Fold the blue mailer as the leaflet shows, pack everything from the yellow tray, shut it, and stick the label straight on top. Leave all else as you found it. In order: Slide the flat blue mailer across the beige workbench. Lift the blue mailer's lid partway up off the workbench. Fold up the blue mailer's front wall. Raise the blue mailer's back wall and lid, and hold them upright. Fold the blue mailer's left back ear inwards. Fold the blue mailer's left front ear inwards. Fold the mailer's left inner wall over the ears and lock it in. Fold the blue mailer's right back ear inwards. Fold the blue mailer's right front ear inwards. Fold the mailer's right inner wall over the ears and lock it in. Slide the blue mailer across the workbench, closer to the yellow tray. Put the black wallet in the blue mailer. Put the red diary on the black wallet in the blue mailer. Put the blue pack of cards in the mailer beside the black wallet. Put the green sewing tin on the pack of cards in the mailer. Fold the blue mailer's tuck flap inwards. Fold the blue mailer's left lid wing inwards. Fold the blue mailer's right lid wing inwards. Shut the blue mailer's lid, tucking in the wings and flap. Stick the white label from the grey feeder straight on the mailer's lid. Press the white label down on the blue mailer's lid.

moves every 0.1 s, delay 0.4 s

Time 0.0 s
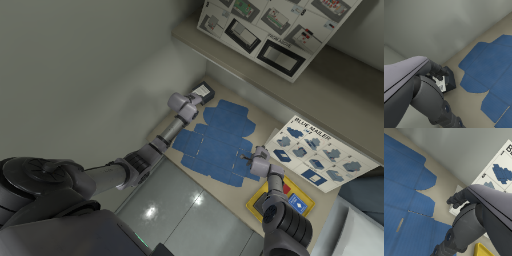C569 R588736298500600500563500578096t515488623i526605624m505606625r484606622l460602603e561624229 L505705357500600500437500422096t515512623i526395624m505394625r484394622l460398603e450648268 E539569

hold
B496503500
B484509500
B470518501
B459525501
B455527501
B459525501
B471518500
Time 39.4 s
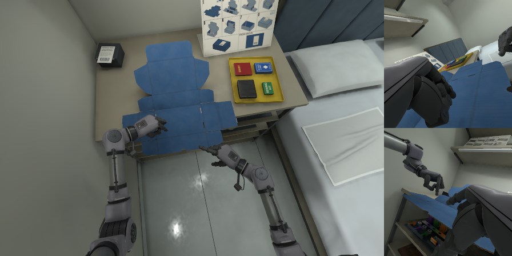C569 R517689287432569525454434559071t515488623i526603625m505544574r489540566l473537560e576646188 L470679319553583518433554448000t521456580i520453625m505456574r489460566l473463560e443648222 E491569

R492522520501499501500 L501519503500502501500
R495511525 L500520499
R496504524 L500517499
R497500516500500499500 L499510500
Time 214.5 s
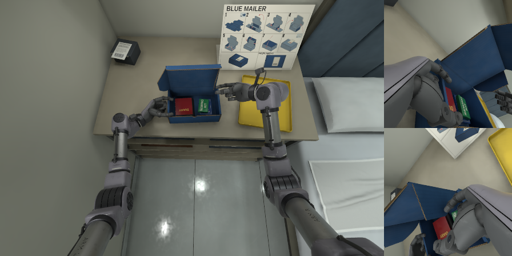C569 R531651350402522499515571569039t515509625i524581626m505544575r489540566l473537560e574642252 L475673343600507504505489401040t515491624i524416626m505457574r489460566l473463559e441639241 E491569

hold
hold
R501498503497501501500t500496500i501505500 L490494501496500499500t496503500i500494500
R502495507494501503500t500492500i501508500 L480485504491499499500t496508500i501489500
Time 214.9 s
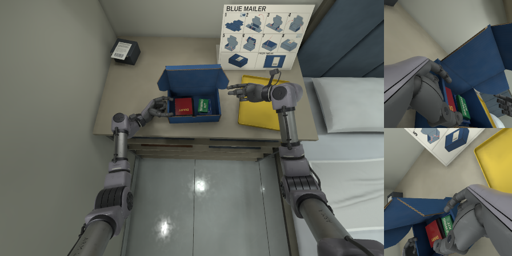C569 R542652351402522499515571569039t515509625i524582626m505544575r489540566l473537560e585639251 L475673343600507504505489401040t515491624i524416626m505457574r489460566l473463559e441639241 E491569

R502493511492502504500t500489500i501511499 L472481509486499498500t498513499i502485499
R501492512492502504500t500488500i501511499 L473482513483499497500t502513500
R502492512492502504500t500490500i501509500 L474484514481498497500t503510500i500494500
R502492512491502504500 L476485513481498497500t503505500
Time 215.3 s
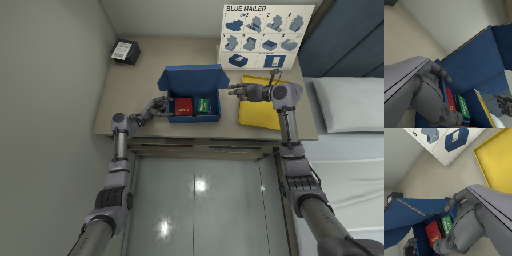C569 R542652351402521499515572568041t515508625i524584626m505544575r489540566l473537560e585639252 L474673343600507504505487401041t514491625i524415626m505457574r489460566l473463559e441639241 E491569

R503493512491502504500i500502500 L481485513481498497500
R502493513491502505500 L486484514480499497500
R502492513491502505500 L494482515481499497500
R502492512490502504500 L500481515481498498500
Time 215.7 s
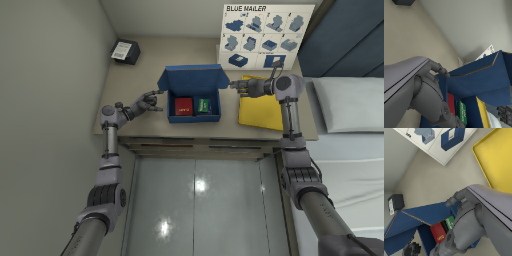C569 R543649356401515499512580559062t515494625i525598626m505544575r489540566l473537560e585635258 L463665347600504505506465407063t513507624i525400625m505457574r489460566l473463559e436637244 E491569

R502492512491502504500 L504480514481498498500
R502492512491502504500 L505480514481499497500
R503492512491502504500 L504480514481499497500
R501492513491502504500 L504480515481498497500
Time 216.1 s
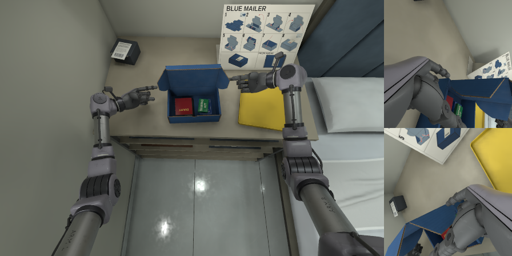C569 R544645361400509500508587548065t515492624i525600626m505544575r489540566l473537560e584631265 L457659353600501506506440420065t515508624i525399626m505457574r489460566l473463559e433631251 E491569

R497492512491502504500 L504480515480498497500
R491493510492501504500 L504481514480499497500
R483496506495501503500 L505480514481499498500
R476498502 L510481514483499498500
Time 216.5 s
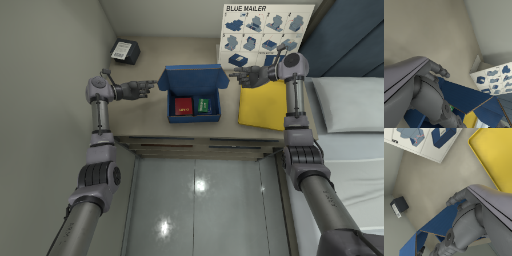C569 R545642366400503503504593536065t515492624i525600626m505544575r489540566l473537560e582625272 L459650359600499508505421439065t515508624i525399626m505457574r489460566l473463559e435623259 E491569

R476500499 L522487509488499499500
R481500499 L531494505494499500500
R490500499 L526500501498500500500
L512500500
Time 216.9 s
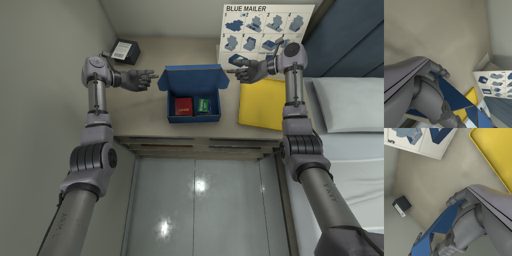C569 R542639370400498504499597526065t515492624i525600626m505544575r489540566l473537560e579620278 L461642365599498511502407464065t515508624i525399626m505457574r489460566l473463559e436609270 E491569

L500499501500500500500
hold
hold
hold
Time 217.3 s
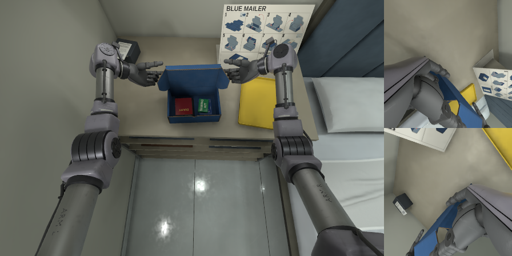C569 R534639370400498505499597526065t515492624i525600626m505544575r489540566l473537560e574622278 L471639368599498512501403475065t515508624i525399626m505457574r489460566l473463559e441603274 E491569

hold
R493500500 L505500500
R486500500 L511500500
R481500500 L515500501
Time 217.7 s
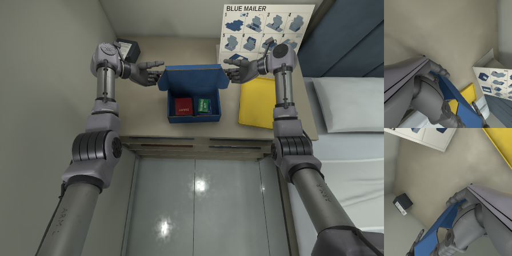C569 R534639370400498505499597526065t515492624i525600626m505544575r489540566l473537560e574622278 L471639368599498512501403475065t515508624i525399626m505457574r489460566l473463559e441603274 E491569

R483500500 L514500501
R489500500 L510500501l500499501
hold
hold
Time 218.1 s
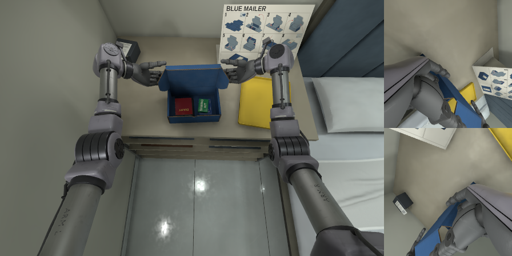C569 R530639370400498505499597526065t515492624i525600626m505544575r489540566l473537560e572622278 L473639368599498512501403475065t515508624i525399626m505457574r489460566l473463559e443604274 E491569

hold
R499504495506500500500t500504500i500497500 L501504495506500500500t500497500i500503500
R499507490512500500500t500507500i499493500 L502507490512500500500t500493500i499507500
R500510487515500501500t500510500i499491500 L502511487515500500500t500490500i499509500
R500509491515500501500t500510500i499490500 L501508491515500500500t500489500i499510500
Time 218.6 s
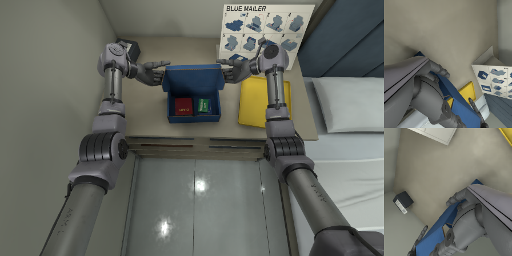C569 R527639370400498505499597526065t515492624i525600626m505544575r489540566l473537560e569623278 L477639368599498512501403475065t515508624i525399626m505457574r489460566l473462560e445604274 E491569

R500506496513500501500t500501500i499490500 L500506496514499500500t500496500i499510500
R500506498512500501500t500509501i500494501m500500499r500500499l500500499 L500506497512499500500t500492501i500506501m500500499r500500499l500500499
R500507497510500501500t500523500i499483499m500500497r500500497l500500497 L500508496511500500500t501479500i499517500m500500497r500500497l500500497
R500507497509501500500t502539496i498471495 L500507498510500500500t502463497i498529496
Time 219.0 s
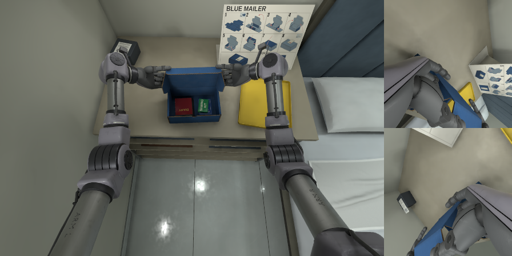C569 R527641367400497504499592538055t515499624i525593626m505544575r489540566l473537560e571629272 L477641365599497512502407462055t515501625i525406626m505457574r489460566l473462560e446615268 E491569

R500506498509501500500t502539494i498469493m500500497r500500497l500500497 L500507499509500500500t501461494i497531493m500500497r500500497
R501507499508500500500t498497499i501512500m500500502r500500502l500500502 L499507498507500501500t498502499i501490500m500500503r500500502l500500502
R501506499t498485500i502522502 L499506498t498514499i502477501m500500503
R501504499t498479500i502528501 L499504499502499500500t499521500i503472501r500500503
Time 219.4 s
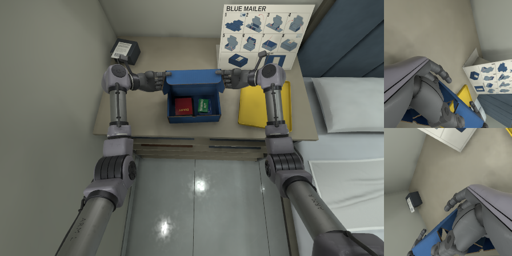C569 R527643366400496503498585552048t516501625i524584626m505544574r489540566l473537559e572633267 L477643364599496512502415448047t516498625i524415626m505457574r489460566l473462560e446622262 E491569

R500501500500500501500t499487499i501511500r500500503 Lt499514499i501487500r500500502
Ri500499500r500500501 L500501500i500499500r500500501
Rm500500502 Li500504501m500499501
Rt500501500r500500499 Lt500499500i500504500
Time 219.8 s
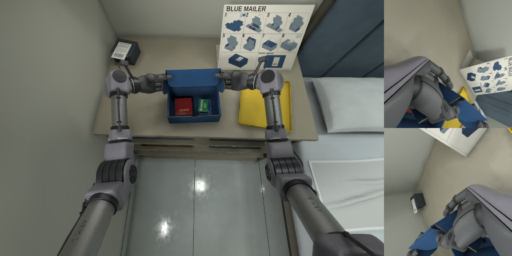C569 R527645365400495503498578562030t515515624i523576625m505543573r489540565l473537559e573635264 L477645363599495510503422438028t515484624i523425626m505457573r489460565l473462559e446624260 E491569

Rt500503500 Lt500497500i500502500
Rt500505501 Lt500495501i500501500m500500501
R497501496504500500500t500506501 L503502496504500500500t500494501
R494503489511500500500t500507501m500501501 L507504490510500500500t500493501
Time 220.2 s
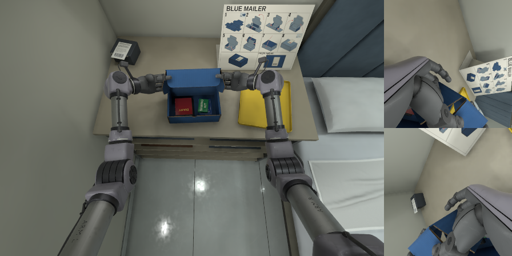C569 R527645365400495503498578562048t515502624i524585626m505543574r489540567l473537560e573635264 L477645363599495511503422437048t514498623i524414626m505457574r489460566l473462560e446625260 E491569

R493507483516500501500t500507500 L508507484515500500500t500493500m500500501
R495510481518500501500t499506500 L506509481518500501500t500494500
R497511481519500501500t499505500 L504511481519500501500t500494500
R497512482519500502500t499504500 L504512482519501500500
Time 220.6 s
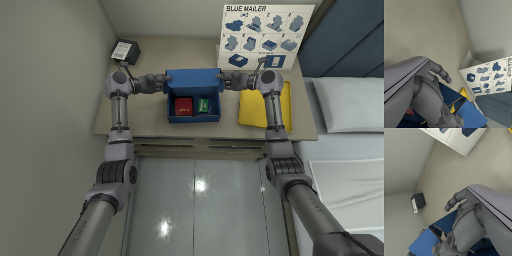C569 R527645365400495503498577564045t515504624i524584626m505543574r489540566l473537560e573635263 L477645363599495511503424436045t515496624i524416626m505456574r489460566l473462560e447625259 E491569

R497513482520500502500t499504500 L504513482520501500500m500500501
R497514483519500502500 L504513484520500500500t499496500
R497515484520499502500 L504515485520500499500m500500501
R497516486519499502500 L504516486520501499500t499497500
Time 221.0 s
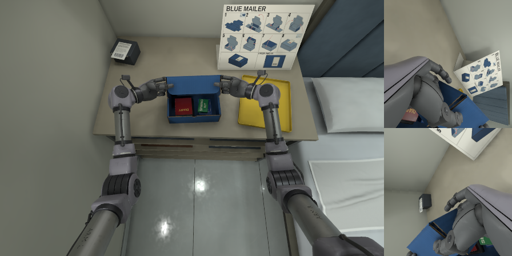C569 R526648358400494502498559580040t515509624i524584626m505544575r489540566l473537560e575641254 L479648357599494510505441420040t515491624i524416626m505457574r489460567l473462560e448634250 E491569

R497517487519499502500 L503516487519501500500
R497516488519499501500t500502500 L503516488519501502500
R497514490517500496500m500500499 L503514490517500506500
R498511492515500491500 L503511493514500511500
